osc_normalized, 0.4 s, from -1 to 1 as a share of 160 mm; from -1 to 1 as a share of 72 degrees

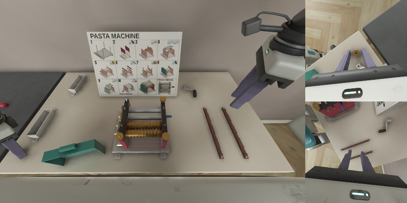R 360 -270 218, 0 -1 -100, 88 -48 0, 37. L 246 543 19, -31 16 -94, 46 89 0, 45. Base. Head 0 53. Camera 144 0 493, 60 0 -80, 0 -100 0

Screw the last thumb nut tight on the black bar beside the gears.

[0.000, 0.000, 0.000, 0.000, 0.000, 0.000, 0.42, -0.001, -0.001, 0.002, 0.000, 0.000, 0.000, 1.00, 0.000, 0.000, 0.000, 0.000, 0.000]
